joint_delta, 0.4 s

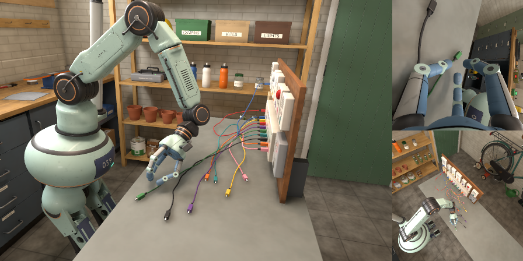R joints 3 37 112 127 -64 34, 356 -201 47, -35 -71 -61, -91 10 41, 25, tips 0 -21 147, 18 10 147, -18 10 146. Torso joints 291. Base. Camera 621 -855 477, -19 91 -36, 98 22 3

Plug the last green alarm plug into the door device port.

R507499505493506501501t500500500i501500499m500500500 B500500500
